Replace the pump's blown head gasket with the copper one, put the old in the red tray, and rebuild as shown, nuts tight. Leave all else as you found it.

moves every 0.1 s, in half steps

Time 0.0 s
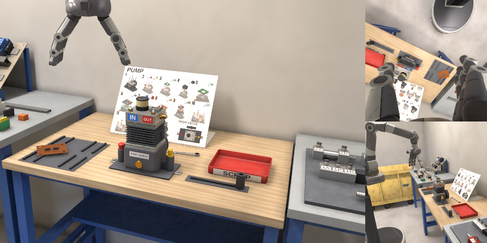C519 R438544497500600500400500491152t500408676i530590678m500590678r470590678e389447416

hold
B501500498
B503500492
B507500483
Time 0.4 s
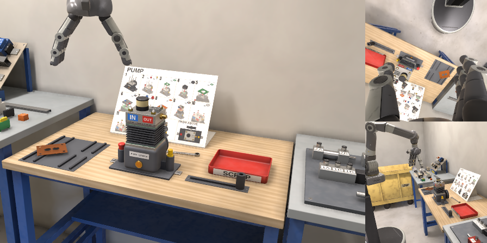C519 R440544497500600500400500492152t500408676i530590678m500590678r470590678e389447417

B510500474
B513500467
R501500499 B516499460
B519499452
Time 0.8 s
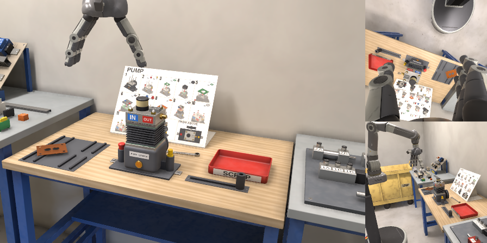C519 R451544493500600500400500504152t500408676i530590678m500590678r470590678e391447419

B522499446
B524499441
B526498435
R501500499 B528498430
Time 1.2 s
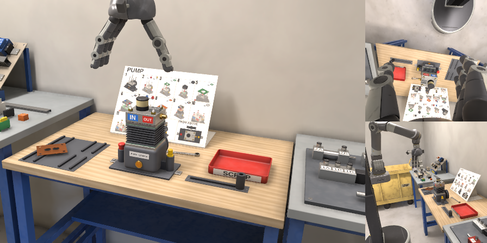C519 R470544485500600500403500523152t500408676i530590678m500590678r470590678e397447423

B529498429
B531498426
B532498422
B532497420
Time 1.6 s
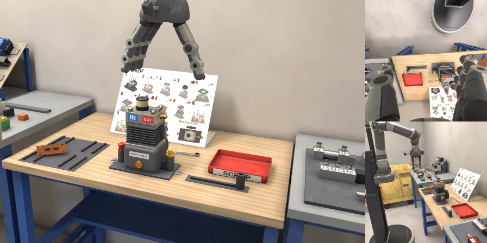C519 R491544470500600500411500545152t500408676i530590678m500590678r470590678e405447428

B532497419
B532497422
R500500500 B532497423
B531498425
